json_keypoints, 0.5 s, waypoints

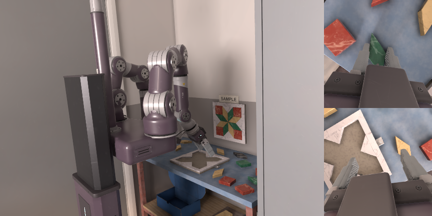R 385 -100 103, 48 -14 -86, -29 -96 0, 94. L 357 276 26, 39 23 -89, 50 -86 0, 37. Base. Camera -479 -927 527, 59 79 -16, 79 -61 -8
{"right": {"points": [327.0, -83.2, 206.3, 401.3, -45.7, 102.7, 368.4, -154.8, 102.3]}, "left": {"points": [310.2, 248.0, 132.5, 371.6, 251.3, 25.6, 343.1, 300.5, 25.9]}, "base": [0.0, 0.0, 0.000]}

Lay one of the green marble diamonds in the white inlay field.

{"right": {"points": [317.8, -120.6, 197.4, 388.9, -93.6, 93.8, 362.4, -181.7, 93.5]}, "left": {"points": [313.5, 229.7, 168.8, 372.7, 237.6, 62.1, 349.1, 278.2, 62.4]}, "base": [0.5, 0.6, 0.001]}
